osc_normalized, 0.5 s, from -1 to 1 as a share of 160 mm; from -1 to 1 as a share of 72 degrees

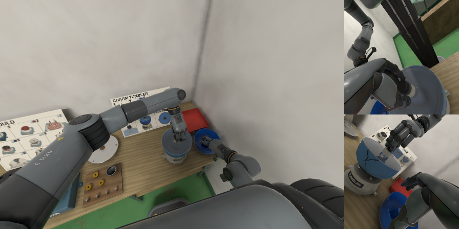R 345 -289 153, 33 -2 -94, 91 28 32, 96, tips 17 -13 122, 29 106 123, 6 107 125, -13 40 67. L 443 -125 219, -1 -1 -100, 98 19 -1, 38, tips 16 -19 124, 26 -75 125, 6 -74 124, -13 -40 67. Base. Head -14 49. Camera 127 -20 771, 64 -16 -75, -25 -97 0

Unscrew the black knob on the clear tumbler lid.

[0.000, 0.000, 0.000, 0.000, 0.000, 0.000, -1.00, 0.000, 0.000, 0.000, 0.000, 0.000, 0.000, 0.000, 0.000, 0.000, 0.000, 0.000, 0.000, -0.003, 0.000, 0.002, 0.001, -0.002, -0.181, 0.50, 0.006, -0.066, -0.012, 0.002, 0.036, -0.006, 0.000, 0.031, -0.008, 0.001, 0.000, -0.019, 0.000, 0.000, 0.000, 0.000, 0.000]
